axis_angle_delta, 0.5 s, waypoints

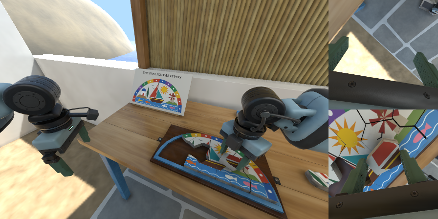R 464 -205 82, -1 -1 -100, -89 -47 1, 55. L 427 298 111, 0 0 -100, -97 -22 0, 110. Base. Camera 229 6 423, 83 6 -55, 7 -100 0

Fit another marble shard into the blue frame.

right position: 4.0 9.2 -1.2; rotation: 0.11 -0.26 0.96 1.7; gripper: 3.1
left position: 0.0 0.0 0.0; rotation: -1.00 0.07 0.02 0.1
